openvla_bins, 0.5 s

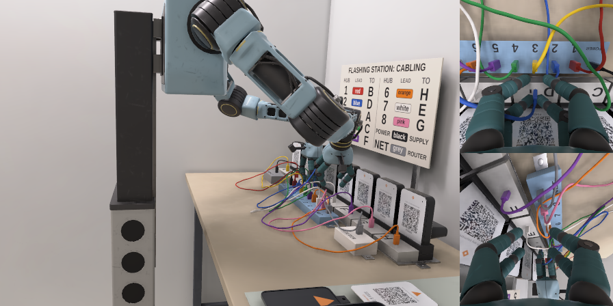R 312 79 1183, 0 77 64, -100 -4 6, 39, tips 19 -28 131, 19 27 131, -19 27 131, -19 -27 131. L 288 93 1378, -4 98 19, -19 -19 96, 17, tips 19 17 131, 19 -17 131, -19 -11 130, -19 7 131. Base. Camera 407, 3 -98 -18

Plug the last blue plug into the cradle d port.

128 128 128 128 128 128 89 128 128 128 128 128 128 128 128 128 128 128 128 134 131 125 125 126 128 38 128 128 128 128 128 128 128 128 128 128 128 128 128 128 128
